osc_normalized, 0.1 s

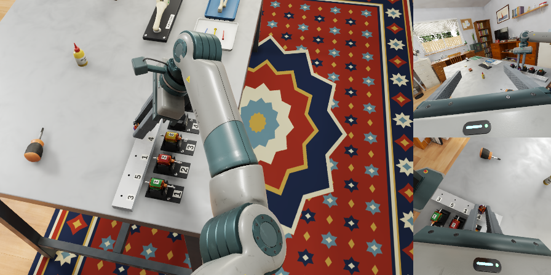R 732 -106 858, -13 53 -84, 97 23 0, 22. L 611 313 1058, 82 -57 -7, -57 -82 -8, 128. Camera 268 -357 1585, 53 11 -84, 16 -99 -3

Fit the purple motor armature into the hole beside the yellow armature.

[0.000, 0.000, 0.000, 0.000, 0.000, 0.000, 1.00, -0.002, 0.001, 0.001, 0.000, 0.000, 0.000, -1.00]
